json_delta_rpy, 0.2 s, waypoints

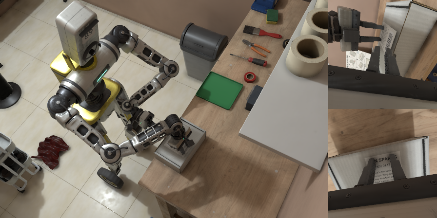R 543 -28 87, 24 -2 -97, -7 -100 0, 32. L 409 -17 107, 97 -7 -25, -24 2 -97, 12. Base. Camera 901 -566 1560, -33 39 -86, 85 52 -9

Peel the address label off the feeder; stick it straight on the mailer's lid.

{"right": {"position": {"x": -1.0, "y": -0.2, "z": 5.5}, "rotation": {"roll": -0.1, "pitch": 0.2, "yaw": 0.0}}, "left": {"position": {"x": 0.2, "y": 14.8, "z": 10.1}, "rotation": {"roll": 0.1, "pitch": 0.2, "yaw": 0.0}}, "base": {"forward": 0.0, "left": -0.1, "turn_left": 0.0}}
